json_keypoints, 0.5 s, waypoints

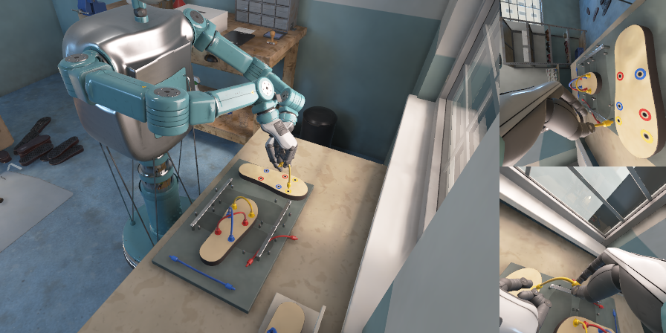R 574 -37 201, 0 0 -100, 94 -35 0, 1, tips 17 36 125, 17 58 127, 7 45 63. L 561 28 134, 59 -33 -74, 50 87 0, 9, tips 15 -30 125, 16 -64 126, 7 -44 75. Base. Camera 806 -745 817, -33 68 -65, 89 46 3
{"right": {"points": [574.2, -37.1, 321.4, 564.2, -33.5, 201.4, 583.6, -40.7, 201.3], "thumb": [16.9, 35.8, 124.8], "index": [16.7, 58.1, 126.6], "middle": [6.6, 45.0, 63.1]}, "left": {"points": [490.2, 68.2, 222.0, 568.1, 40.6, 133.8, 553.6, 15.4, 133.7], "thumb": [15.2, -30.0, 124.6], "index": [15.6, -64.4, 126.0], "middle": [6.5, -43.7, 74.5]}, "base": [0.0, 0.0, 0.000]}

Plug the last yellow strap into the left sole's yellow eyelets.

{"right": {"points": [574.1, -37.1, 321.4, 564.0, -33.4, 201.4, 583.6, -40.8, 201.4], "thumb": [18.4, 45.9, 121.7], "index": [17.4, 48.7, 123.0], "middle": [6.6, 45.0, 63.0]}, "left": {"points": [502.8, 55.6, 195.5, 584.5, 29.5, 110.3, 569.9, 3.9, 109.2], "thumb": [15.2, -29.2, 124.7], "index": [15.1, -64.7, 126.0], "middle": [6.5, -43.8, 74.1]}, "base": [0.0, -0.3, 0.000]}
